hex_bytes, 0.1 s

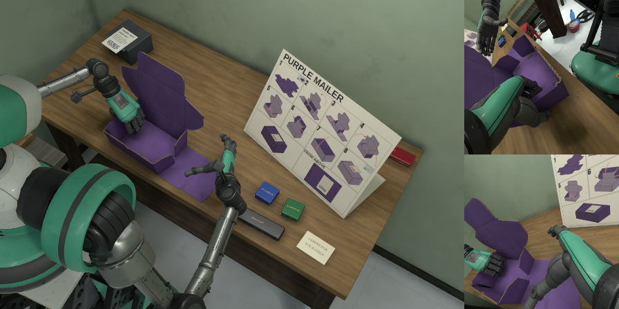R -87 1206 782, -75 40 53, 60 7 80, 96, tips 14 -35 107, 21 129 108, 4 130 109, -12 129 105, -30 124 85. L -342 1283 932, -9 99 8, -75 -13 65, 29, tips 15 -25 125, 21 -71 125, 5 -68 125, -13 -69 122, -28 -70 109. Base. Camera 2103, 0 84 54, 100 0 0

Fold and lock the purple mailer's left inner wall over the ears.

7F380A8547FA8537DF0008037E27F38008008008007F680E8007EB80F8017EF810800800800800800800AD28008008007F3801801800800800800800800800800800800800800
